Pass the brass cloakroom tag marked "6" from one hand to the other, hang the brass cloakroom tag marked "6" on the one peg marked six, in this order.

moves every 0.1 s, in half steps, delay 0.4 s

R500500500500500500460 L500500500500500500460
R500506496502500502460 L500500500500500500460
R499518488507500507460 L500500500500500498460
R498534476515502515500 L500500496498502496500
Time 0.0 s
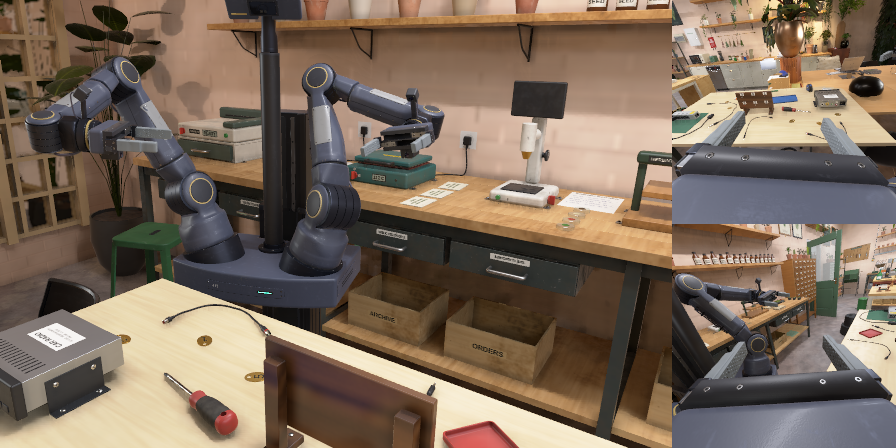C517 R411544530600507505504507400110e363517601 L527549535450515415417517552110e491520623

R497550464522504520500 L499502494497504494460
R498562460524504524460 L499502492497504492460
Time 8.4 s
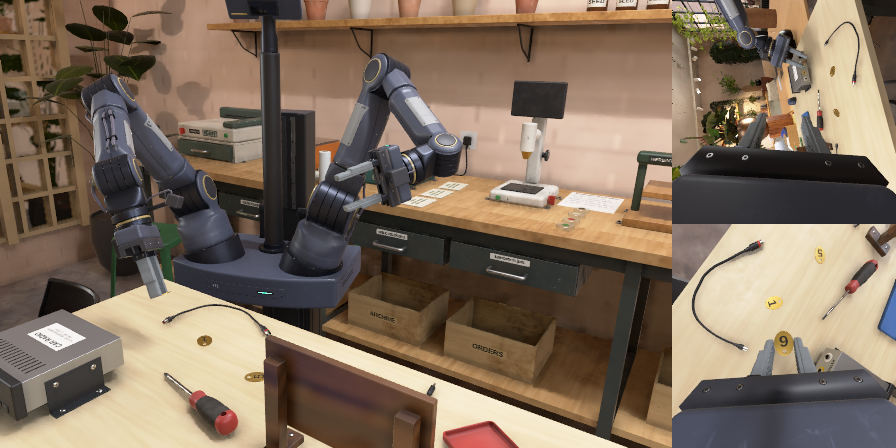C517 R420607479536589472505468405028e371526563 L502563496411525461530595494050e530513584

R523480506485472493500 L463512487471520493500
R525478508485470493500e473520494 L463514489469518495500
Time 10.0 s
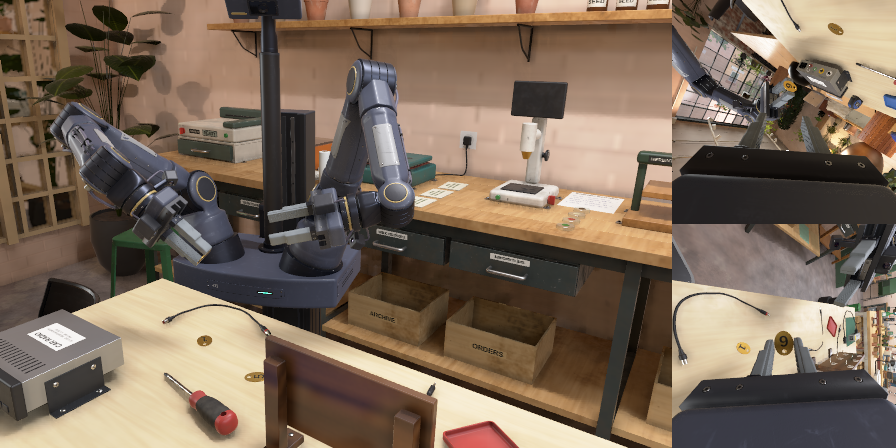C517 R440589483575564487556426462028e355542557 L469577485402519496512541410050e518515547

R511488505493484495500 L472512503480510502500
R507492505496492496500 L486506503490506501500
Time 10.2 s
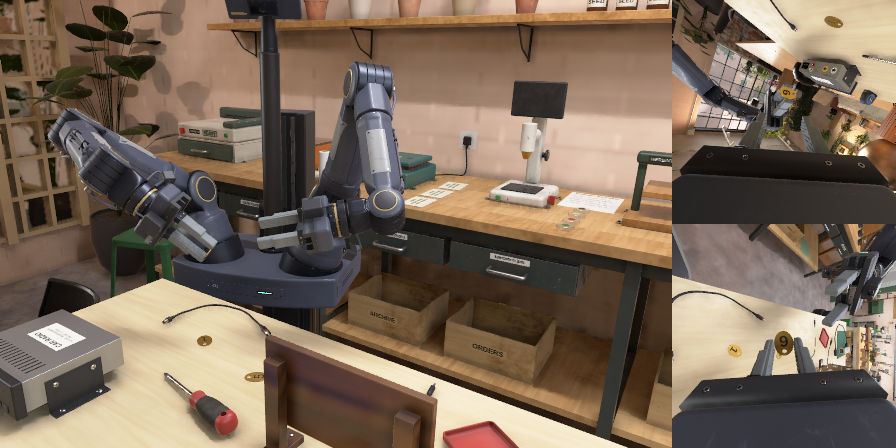C517 R443587484579561492557423473028e355545555 L464579484402518500505529405050e516516543

R502498504
hold
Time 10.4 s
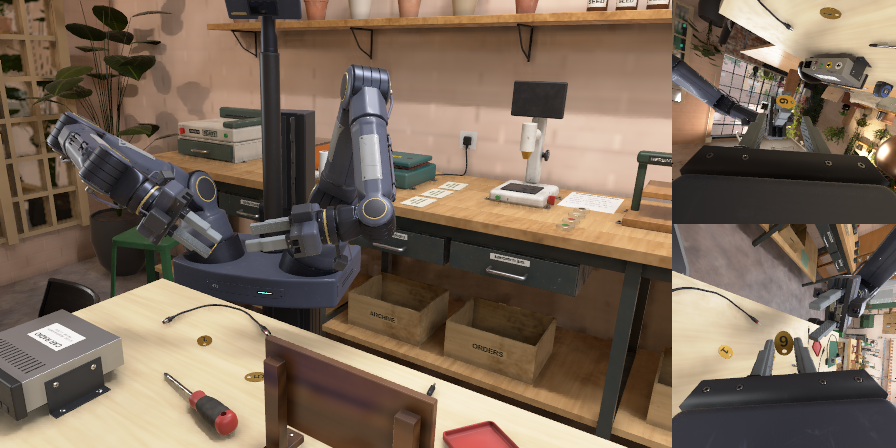C517 R445585484581559496557420482028e355547553 L459581484402517505498518402050e515518539

hold
L490500503
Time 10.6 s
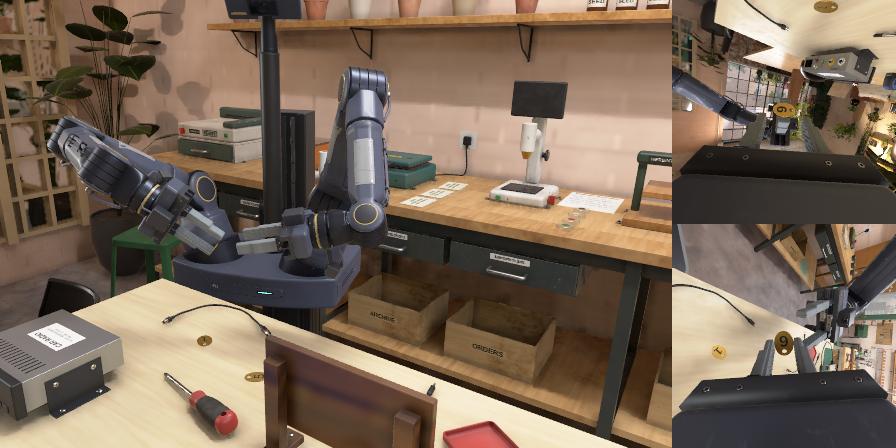C517 R446584485581558499557419486028e356548551 L457583484402517507495512401050e514519537

L476502504502502500500
L464504505
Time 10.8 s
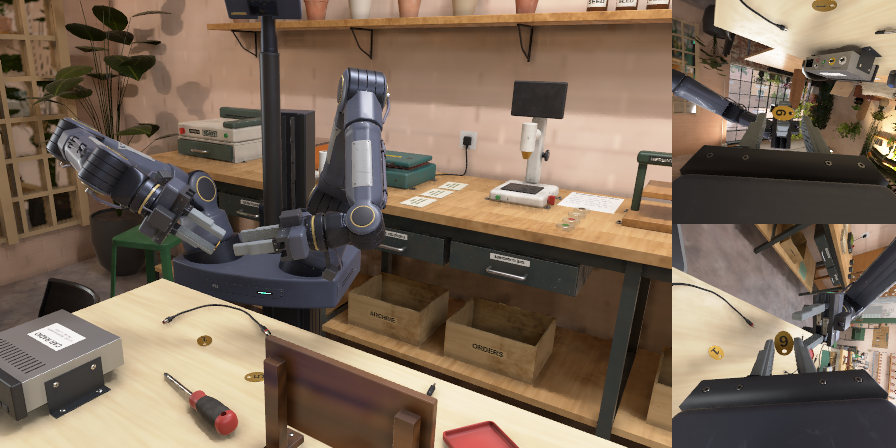C517 R446584485582557500557418489028e356549551 L455583484402517508493509401050e513519536

L460504504502500500500
L464504505502500500500
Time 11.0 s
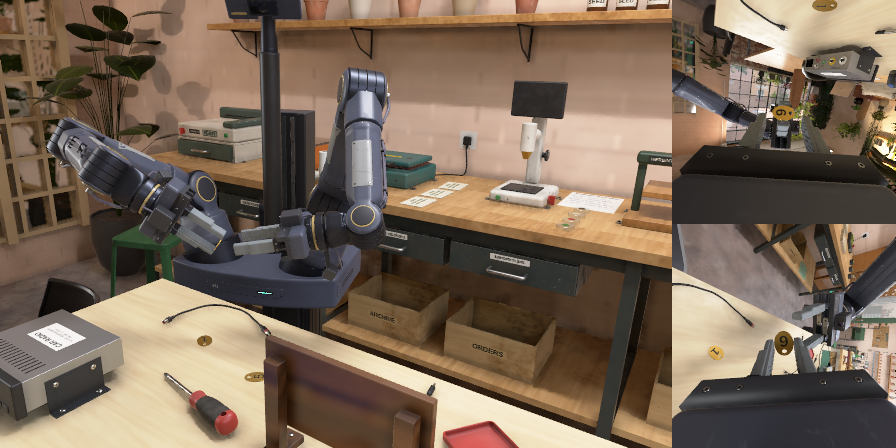C517 R447584485582557500557418489028e356549551 L456583484402517508494509401050e513519537

L474502504
L488500503
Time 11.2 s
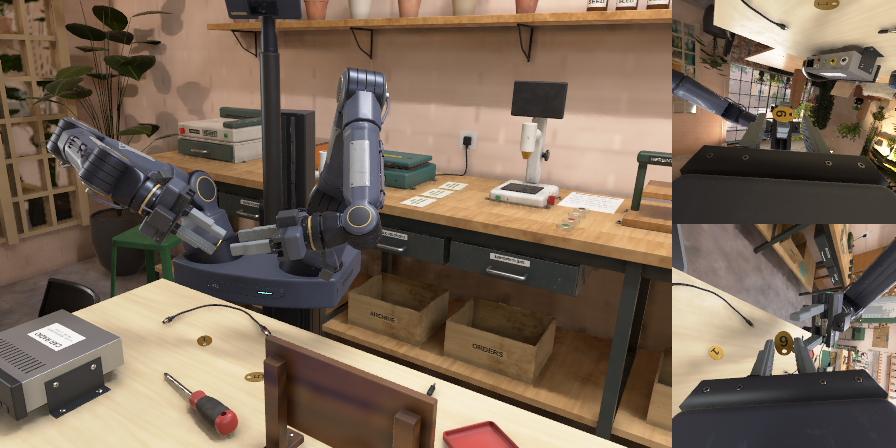C517 R447584485582557500557418488028e356549551 L453584485402517509493510401050e512519536

hold
hold
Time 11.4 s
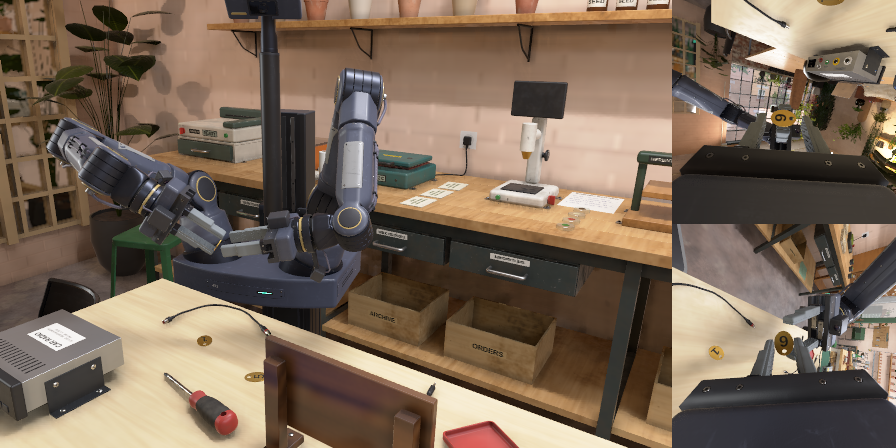C517 R446584485582557500557418488028e356549551 L449584485402517509493511401050e511519535

L500498502500500500497
hold
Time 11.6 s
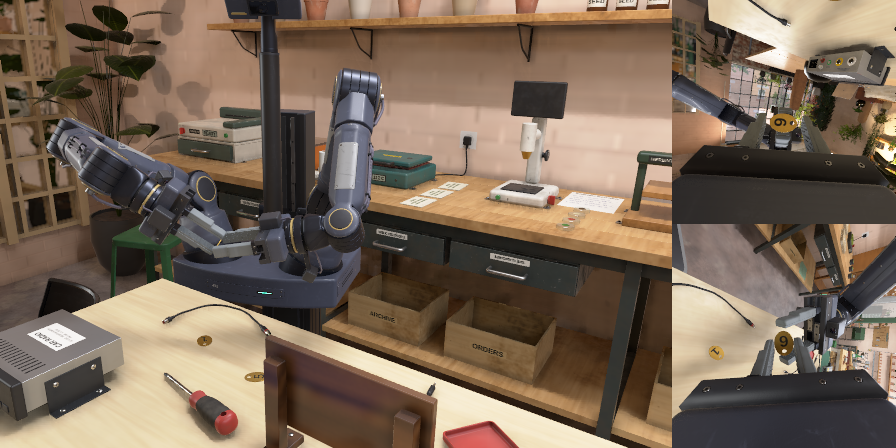C517 R446584485582557500557418488028e356549551 L446585485402517509492511401050e510519535

hold
hold
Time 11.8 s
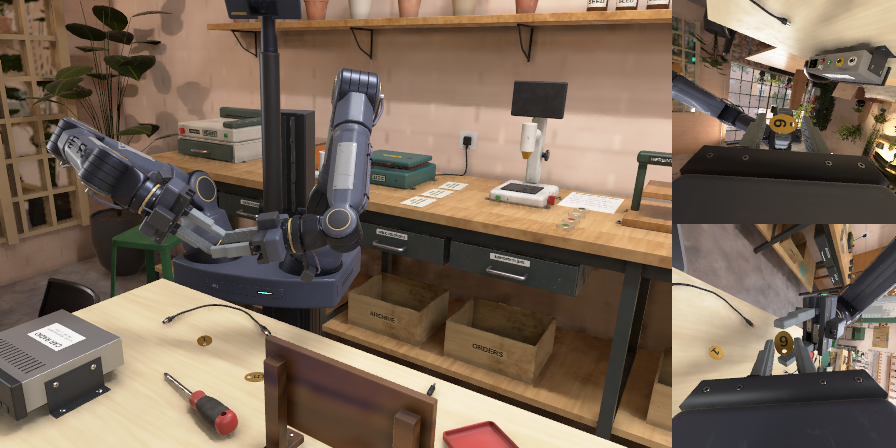C517 R446584485582557500557418488028e356549551 L445585485402517509493511401050e510519535

hold
L500500504500500500497
hold
L500498502500500500497
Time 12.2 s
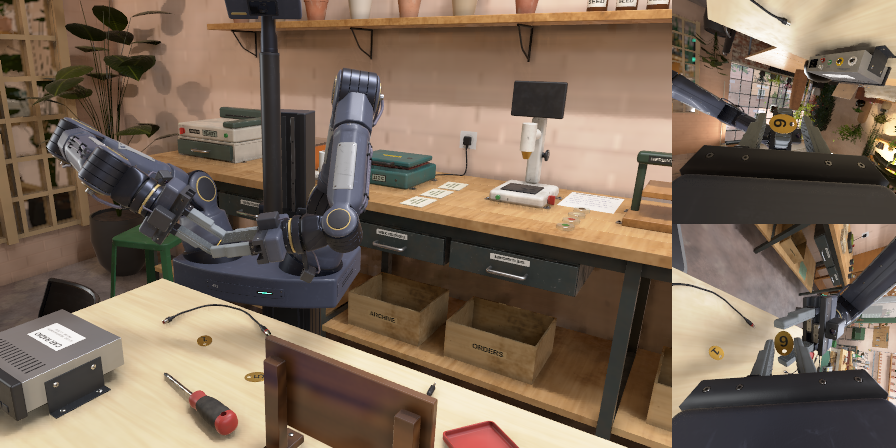C517 R446584485582557500557418488028e356549551 L445585485402517509493511401049e510519535

hold
L498498502500500500497
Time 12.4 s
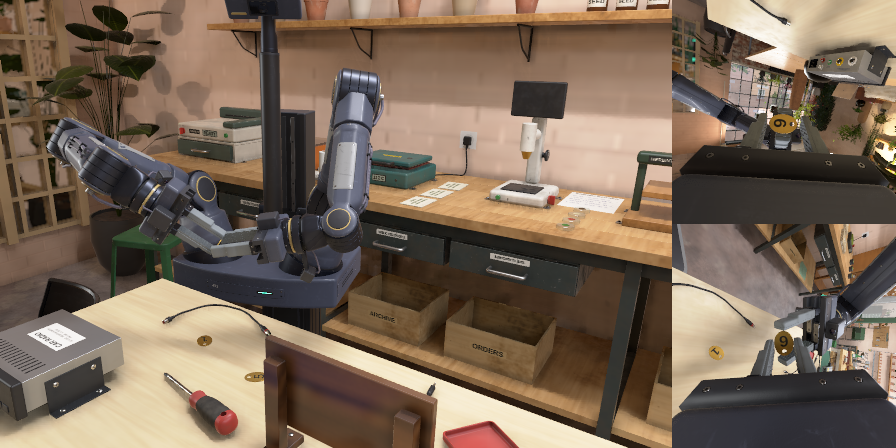C517 R446584485582557500557418488028e356549551 L445585485402517509493511401047e510519535

hold
L500498502500500500497
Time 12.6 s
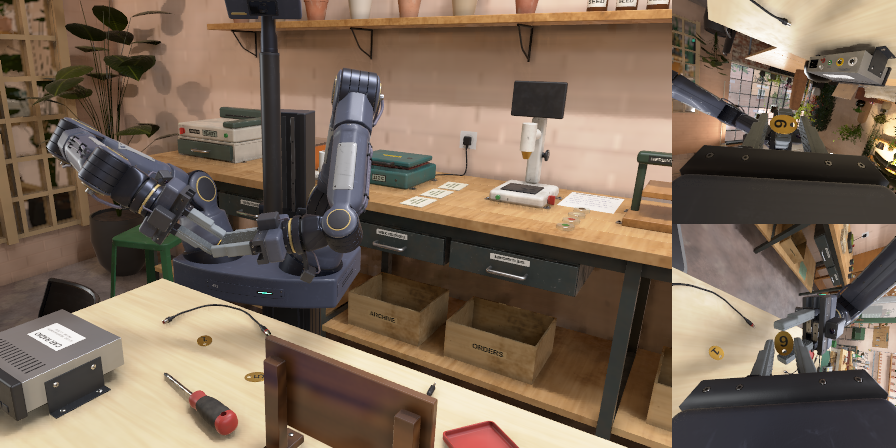C517 R446584485582557500557418488028e356549551 L445585485402517509493511401044e510519535

hold
hold
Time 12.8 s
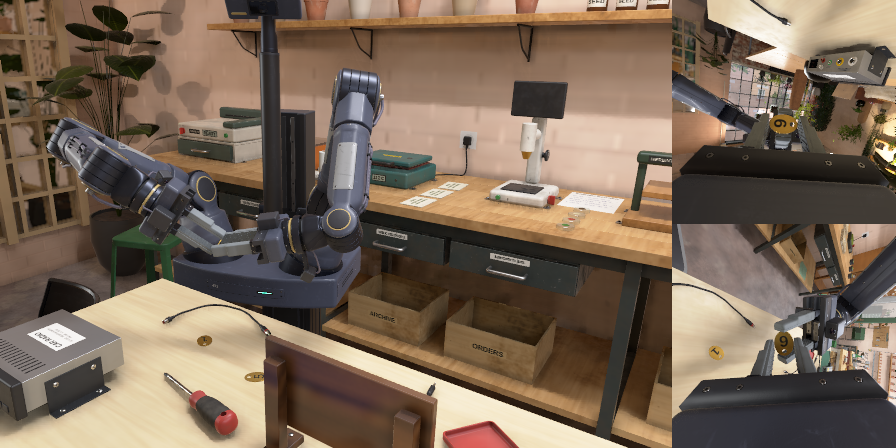C517 R446584485582557500557418488028e356549551 L445585485402517509493511401041e510519535

hold
hold
R500498502498500500516
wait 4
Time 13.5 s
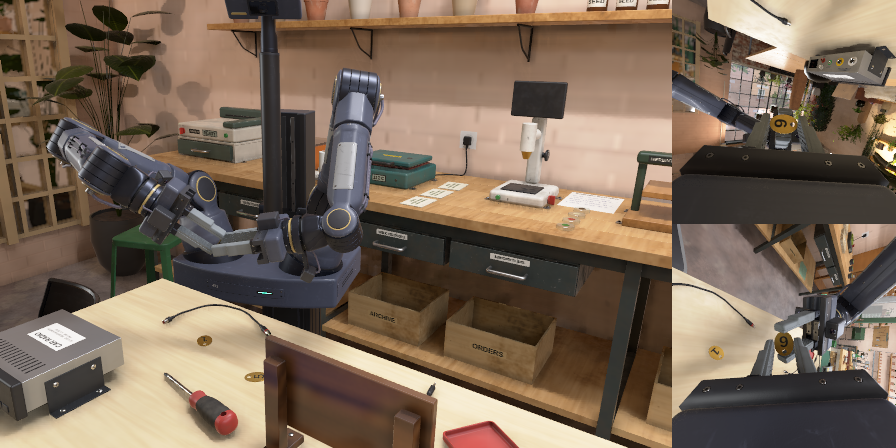C517 R446584485582557500557418488028e356549551 L445585485402517509493512401039e510519535

hold
hold
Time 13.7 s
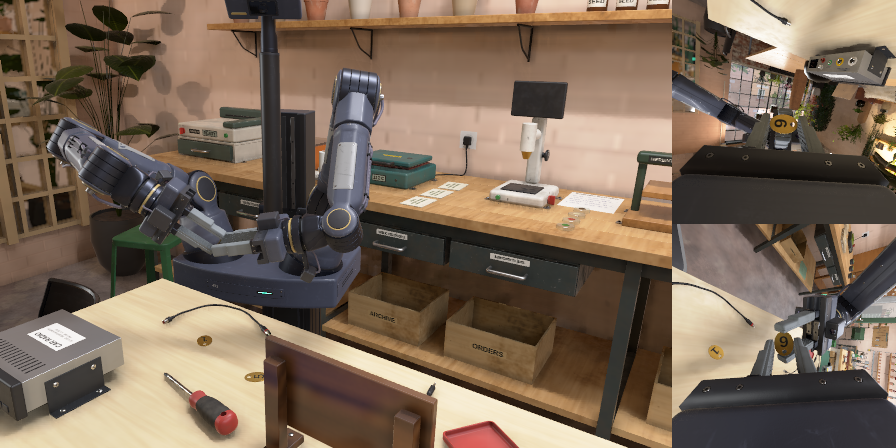C517 R446584485582557500557418489028e356548551 L445585485402517509493512401039e510519535

hold
hold
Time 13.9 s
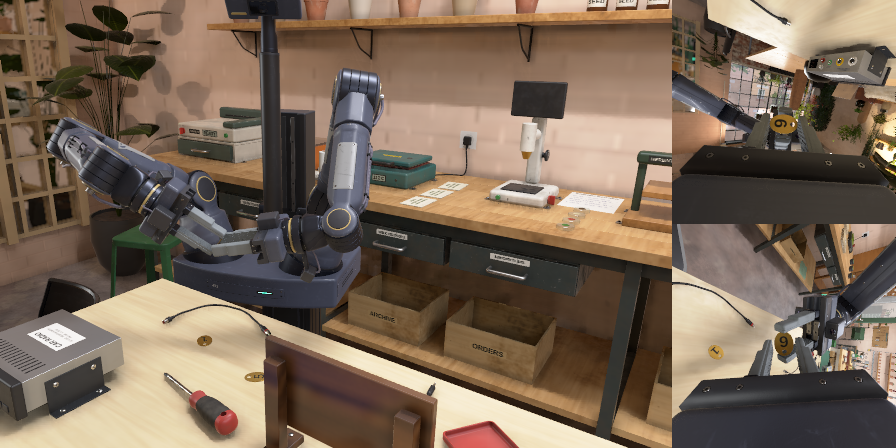C517 R447584485582557500557418489039e356548551 L445585485402517509493512401039e510519535

hold
R494496503
R486490503
R470478505e489502509 L504500498498498498500
R450466507 L511502487495496494500
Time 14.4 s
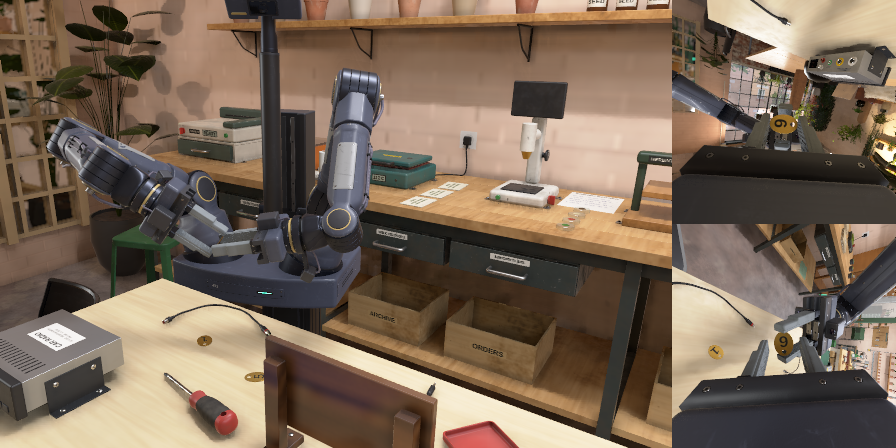C517 R447584485582557500557418489044e356548551 L445585485402517509493512401039e510519535

R431464512 L523504470495490488500
R418468524 L540506452492482483500
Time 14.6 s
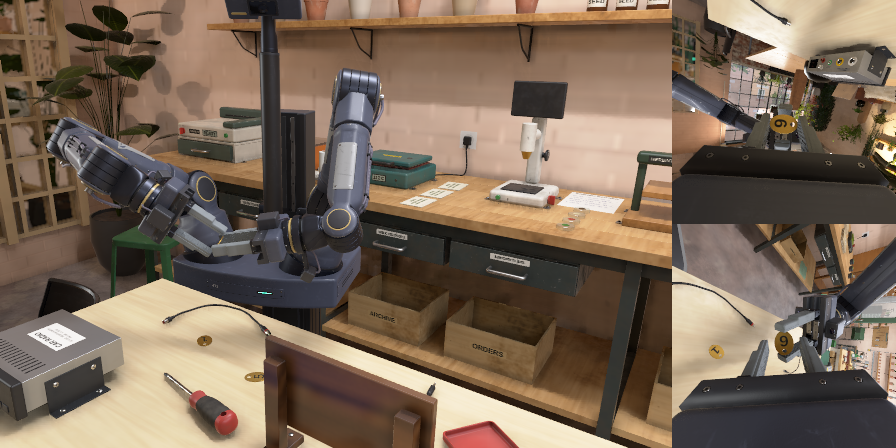C517 R446583485582557500557418489044e356548551 L445585485402517509493512401039e510519535

R413474532 L551510439490478479500e499494508
R411476534 L554510435488478475500
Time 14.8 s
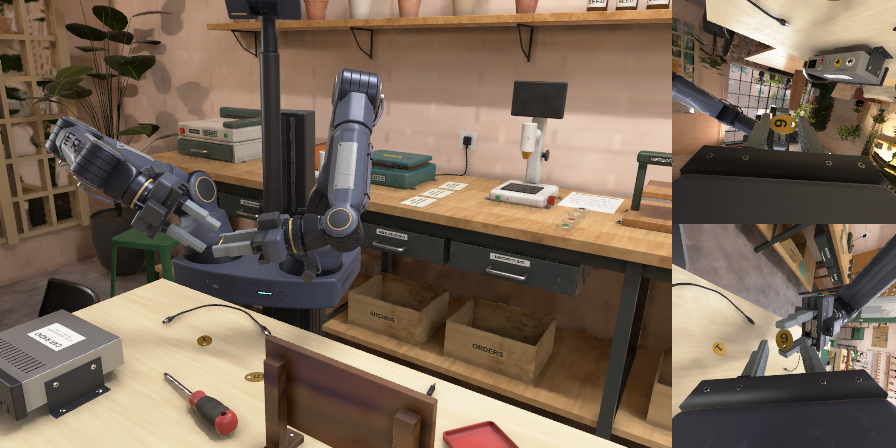C517 R442581485582557500557418489044e354548552 L446585484402518508494511401039e510519535

R415480532 L552510435488478475500
R425482531e475500536 L554510433490476475500
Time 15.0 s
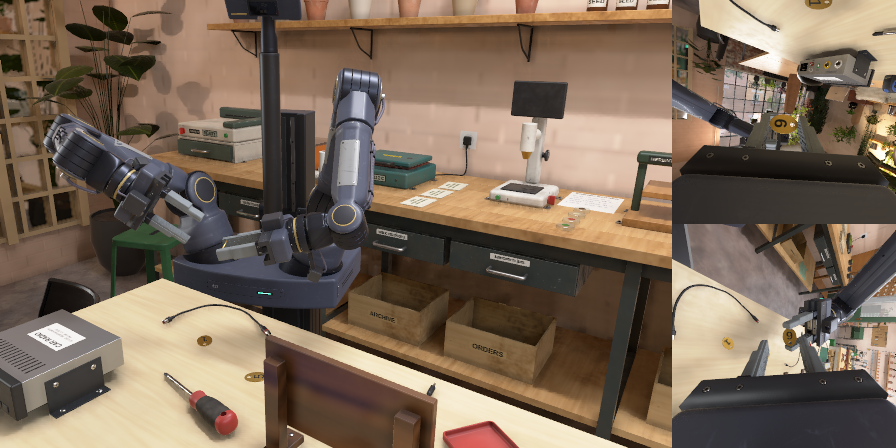C517 R433577486582557499557418489044e352547556 L449586480403523503499509400039e511519536

R440486526 L558510432488476475500
R459490518 L558510432488476475500
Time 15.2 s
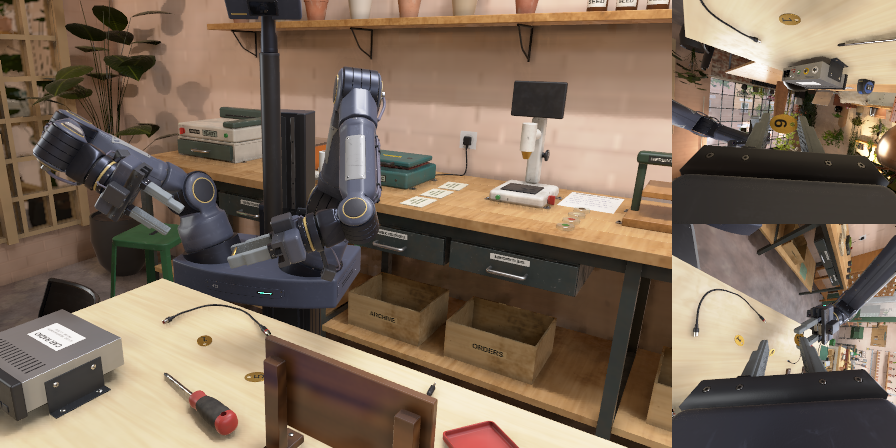C517 R426575489582557499557418489044e348546562 L454587475404529496506506400039e511519537

R479494510 L558510432488476477500
R492496505 L558510432488476477500
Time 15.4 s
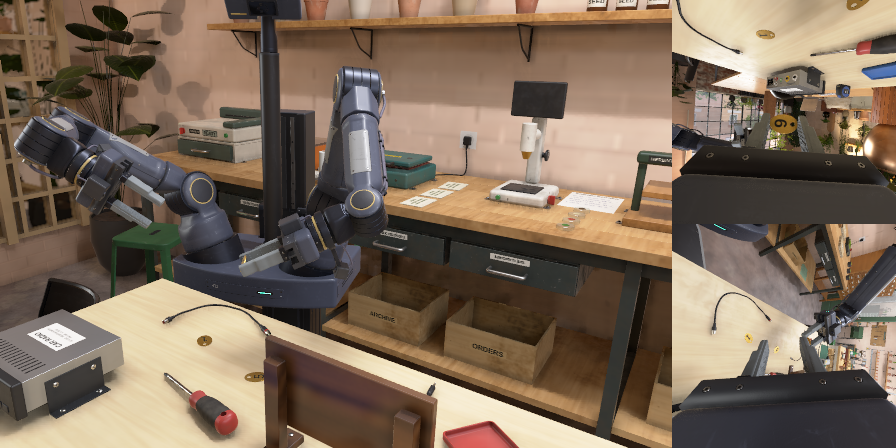C517 R414572493582557499557418489044e344544568 L461588465410540484517499401039e511518537

L560508434490476475500
L558508436490476475500e481504486
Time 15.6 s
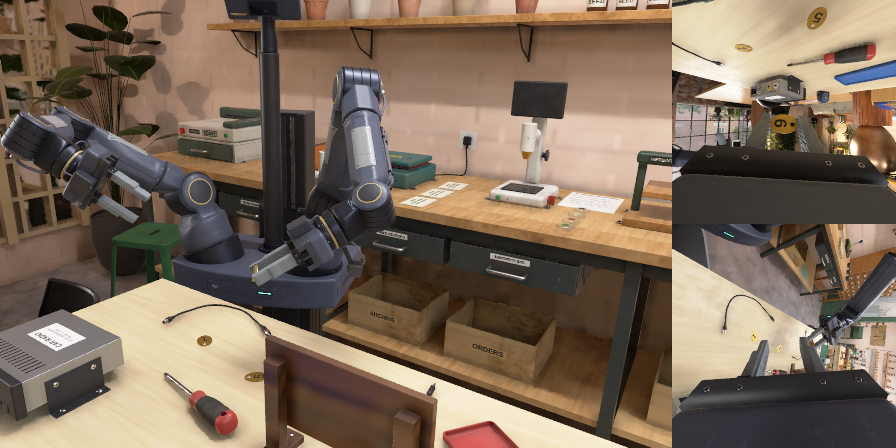C517 R408571496582557499557418489044e342544572 L467589458416547475525492403039e511518538

L556508435488476475500e478506482
R500500502 L558506432488476475500e480510480
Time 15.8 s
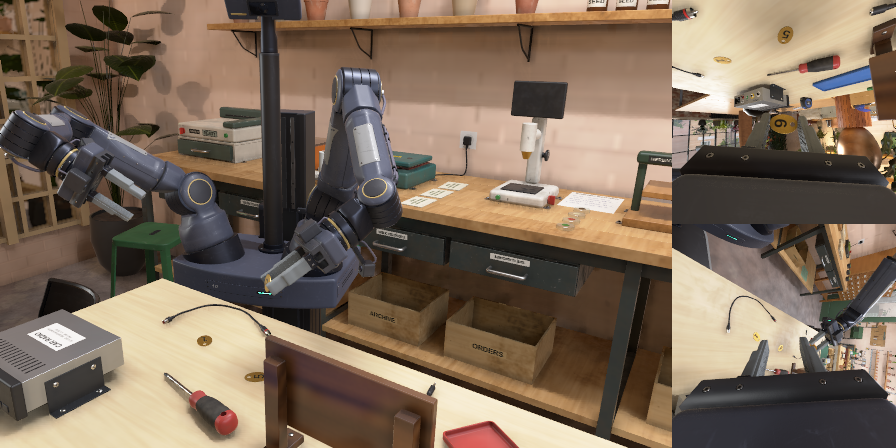C517 R406570496582557499557418489044e341544573 L474591450423553465532486406039e511519537

L562506434488476475500e480514478
L560506436488476475500e478516476
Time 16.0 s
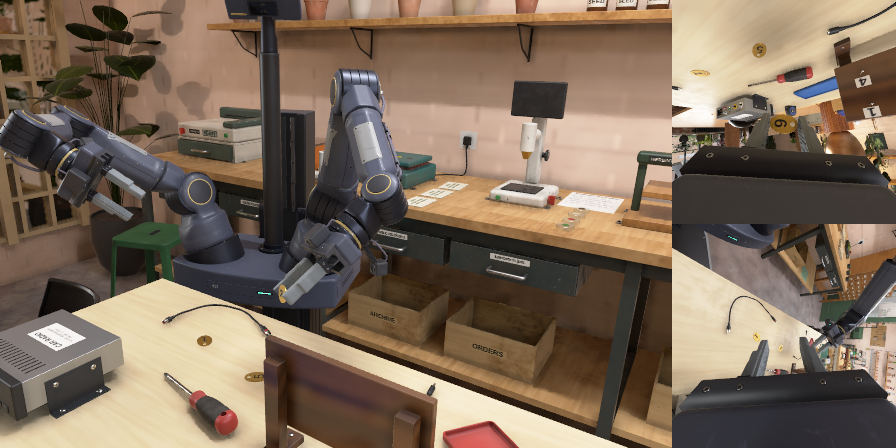C517 R406570496582557500557418489044e341544573 L480592442432559457539479410039e510519536

L558506436488476475500e477518472
L560504436488476475500e475522468
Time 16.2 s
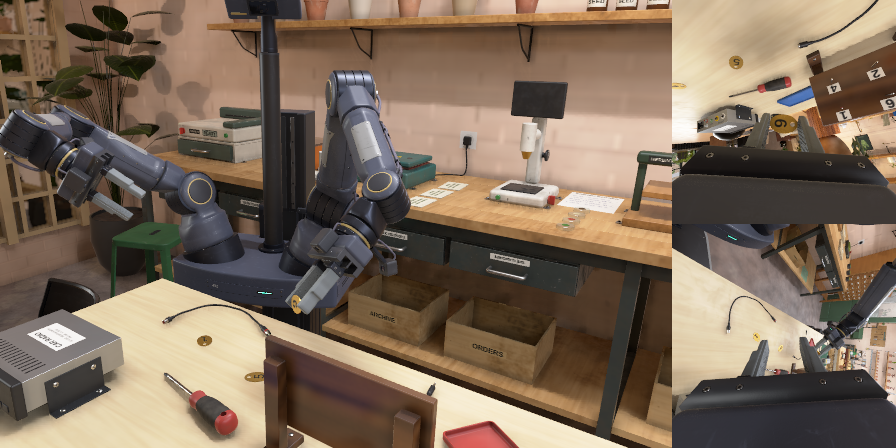C517 R406570496582557500557418489044e341544573 L487593435442563448544471415039e507520534

L556504437488476475500e471524467
L545504442488478477500e467526467
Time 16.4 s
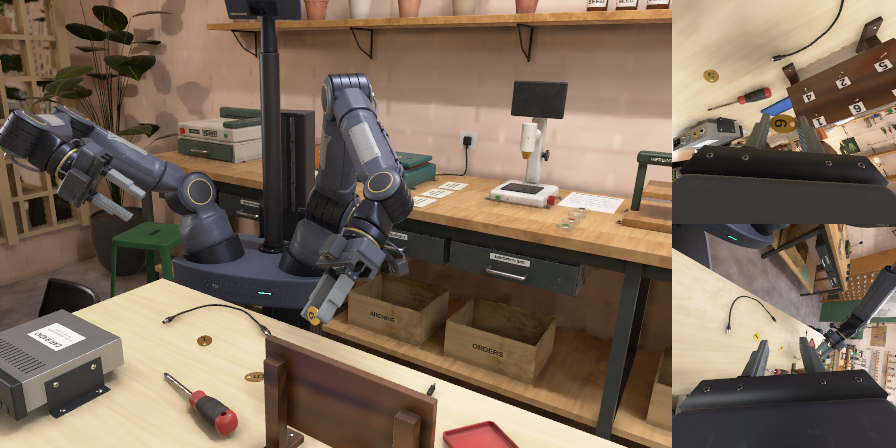C517 R406570496582557500557418489044e341544573 L493594427453565441548463421039e505521532

L529506447488476477500
L510506453488476475500
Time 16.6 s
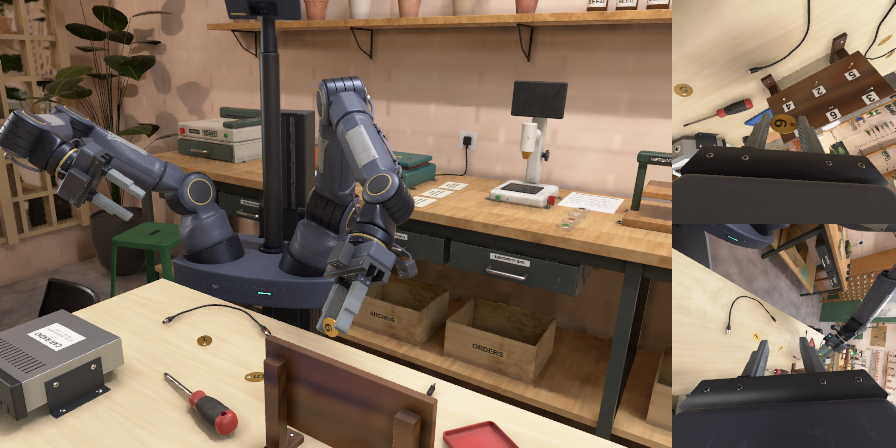C517 R406570496582557500557418489044e341544573 L500594420465566434551455427039e503523529

L495504464490480477500
L489502473490482483500
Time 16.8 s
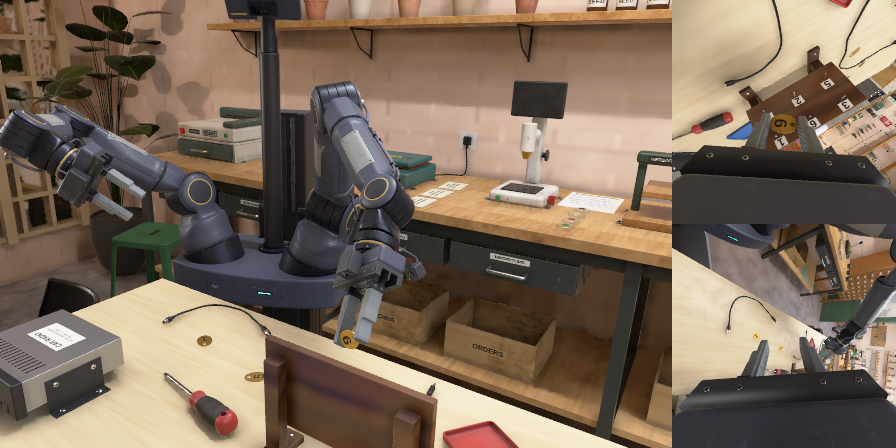C517 R406570496582557500557418489044e341544573 L505595414474566430552449432039e500525525

L492500483493488489500
hold
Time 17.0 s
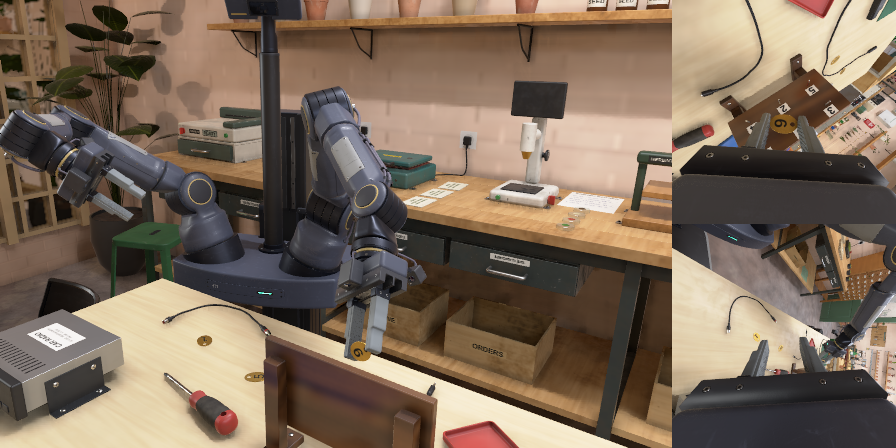C517 R406570496582557500557418489044e341544573 L509596407489564424553439441039e496528522

hold
L500500504
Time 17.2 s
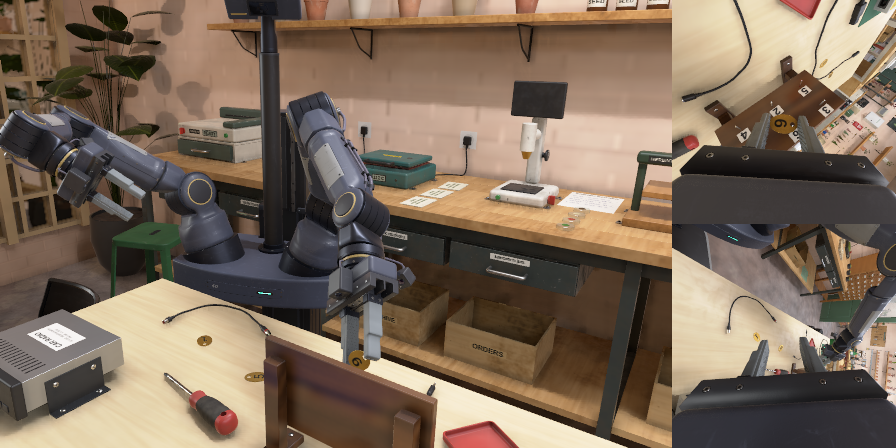C517 R406570496582557500557418489044e341544573 L508596403500562422552433447039e489531520

hold
L498500498
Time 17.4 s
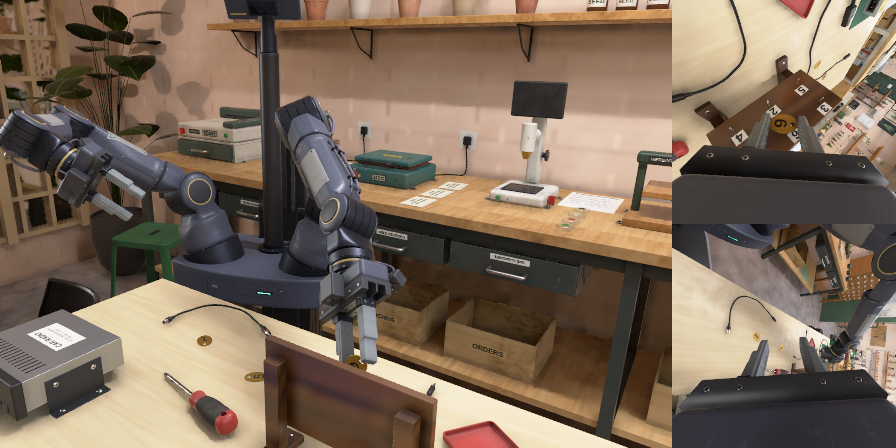C517 R406570496582557500557418489044e341544573 L507597401505560420551430450039e484533519

L495504494
L495506490
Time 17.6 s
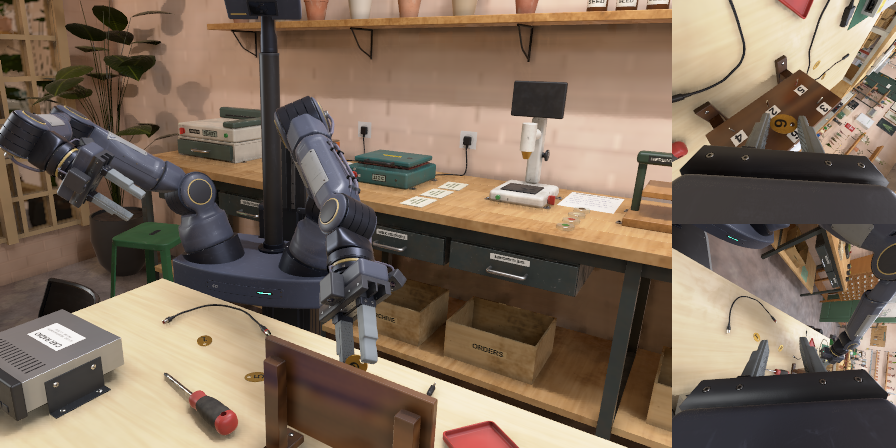C517 R406570496582557500557418489044e341544573 L507596401505560420551430450039e483533519

L493504489
L493502489
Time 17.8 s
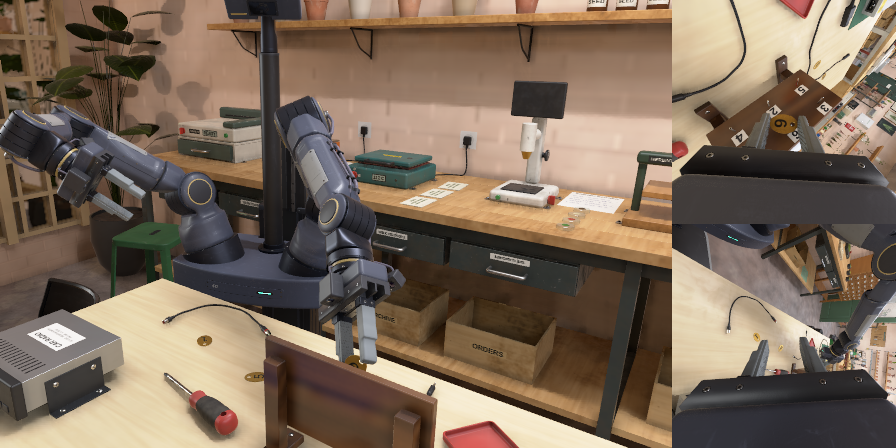C517 R406570496582557500557418489044e341544573 L507597401505560420551430450039e483533519

L491502489
L493502493
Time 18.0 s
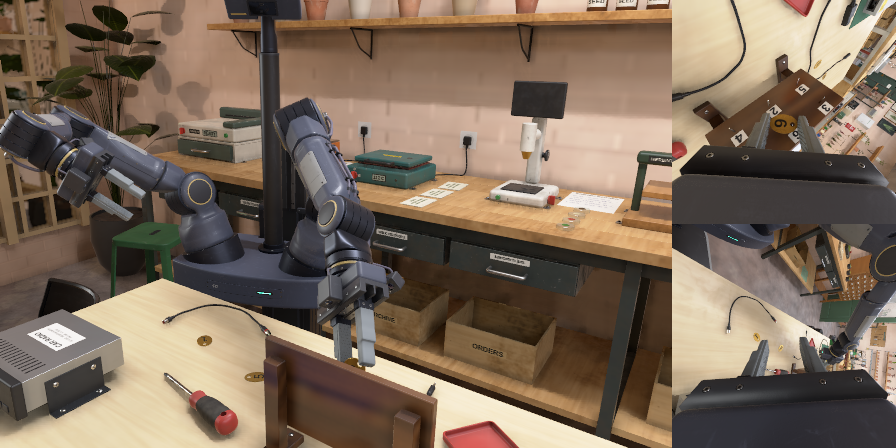C517 R406570496582557500557418489044e341544573 L506597400505560420551430450039e483534518

L493500495
L496500496
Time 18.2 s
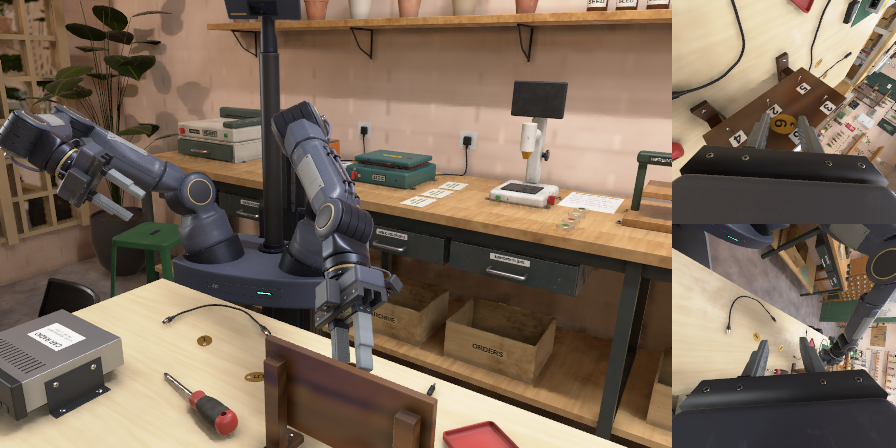C517 R406570496582557500557418489044e341544573 L506598399505560420551430450039e482536517

hold
hold
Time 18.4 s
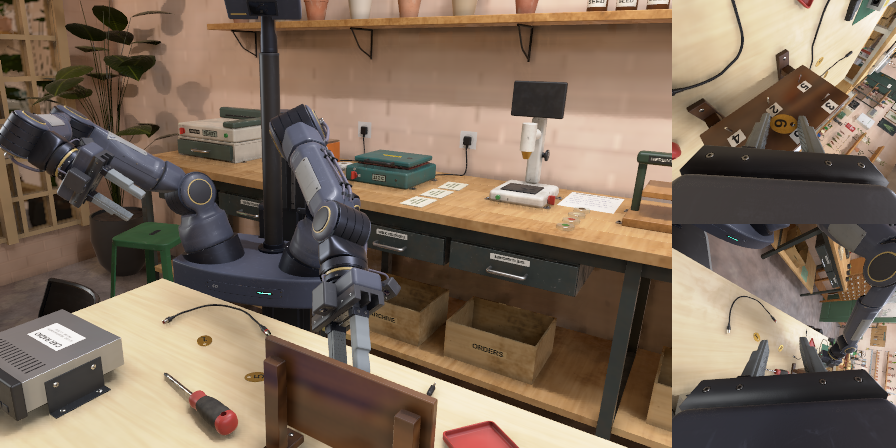C517 R406570496582557500557418489044e341544573 L504598397505560420551430450039e481537516

hold
L500500502500500500517
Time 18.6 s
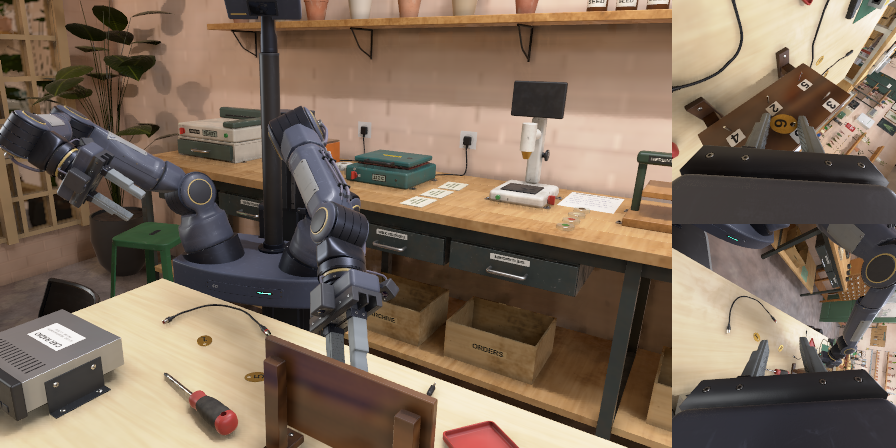C517 R406570496582557500557418489044e341544573 L504598396505560420552430450039e481538515

hold
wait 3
L502496502
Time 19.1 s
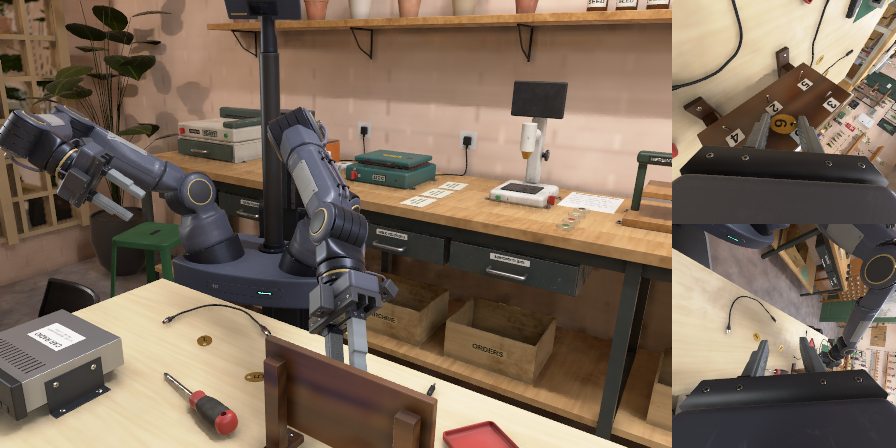C517 R406570496582557500557418489044e341544573 L504598396505560420551430450039e480539515

L505496506
L511494513
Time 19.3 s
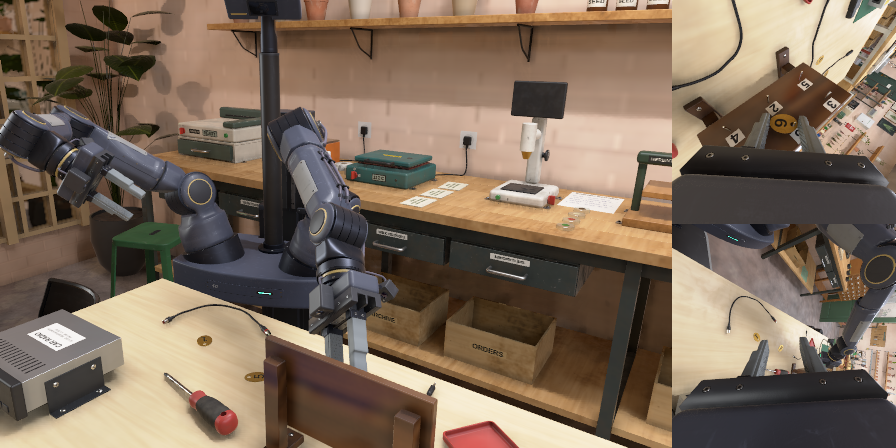C517 R406570496582557500557418489044e341544573 L504599396505560420551430450040e480539515

L519492526
L526488540
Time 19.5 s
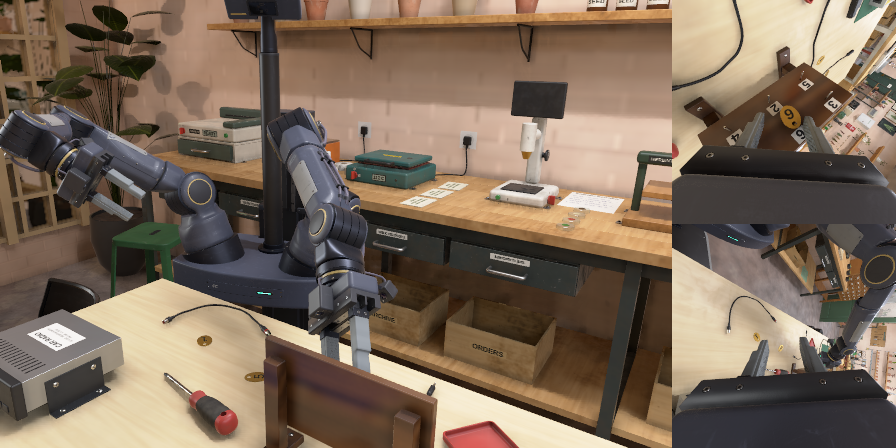C517 R406570496582557500557418489044e341544573 L503599396505560420551430450056e480539515

L535480551
L542470558e528454542
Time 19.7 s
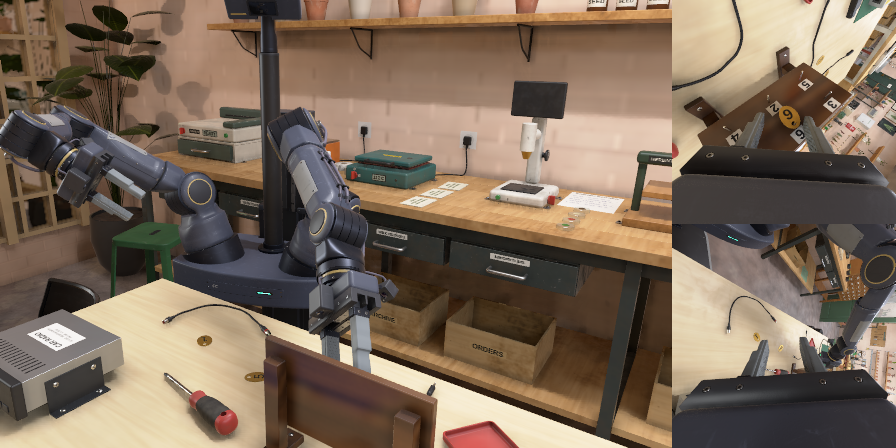C517 R406570496582557500557418489044e341544573 L504599396505560420551430450056e481538515

L542464560
L537464557
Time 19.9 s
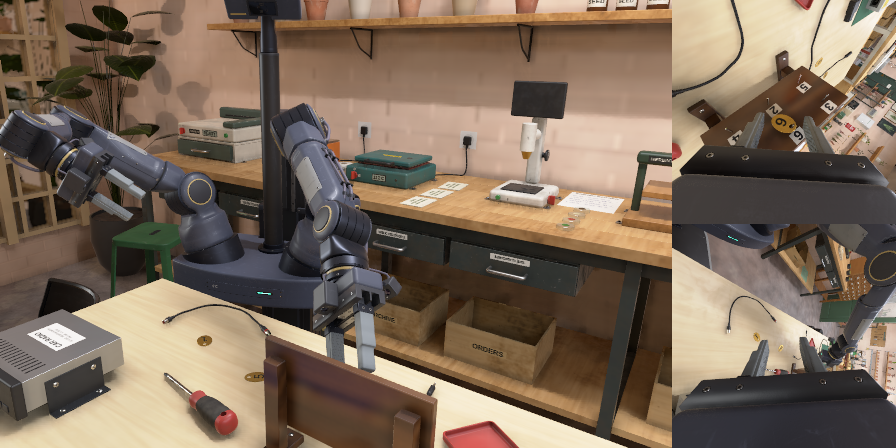C517 R406570496582557500557418489044e341544573 L506598399505560420551430450056e482536517

L530472543
L521482528
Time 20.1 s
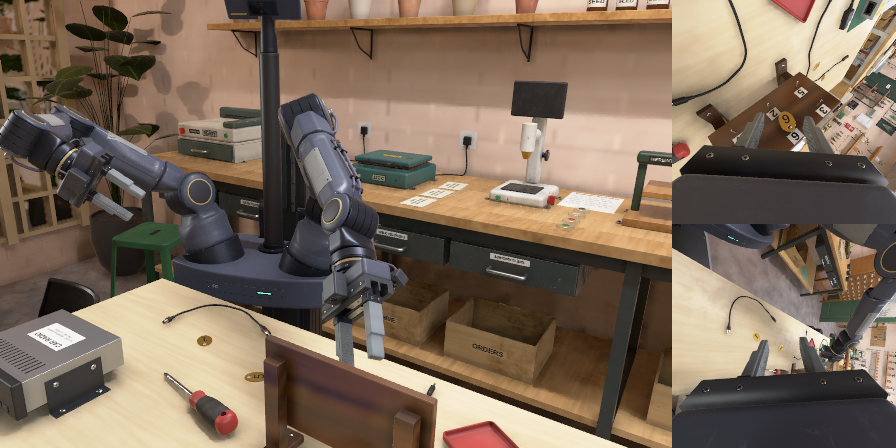C517 R406570496582557500557418489044e341544573 L509596404505560420551430450056e486531521

L509490515
hold
